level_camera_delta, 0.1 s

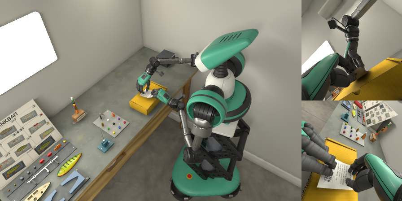R -82 1156 1174, 2 100 1, -82 2 -58, 16, tips 15 32 124, 21 62 125, 4 62 125, -12 63 122, -28 65 109. L -22 1144 1130, -73 50 47, 40 86 -30, 0, tips 15 -41 124, 24 -52 125, 8 -52 125, -10 -43 56, -22 -42 51. Base. Camera 1230, -3 73 68, 100 4 0

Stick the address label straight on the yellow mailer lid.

R500500500500500500501t500499500i500500500m500500500l500499499 L500500500t502483494i498509496m498511494r500500500l501501501
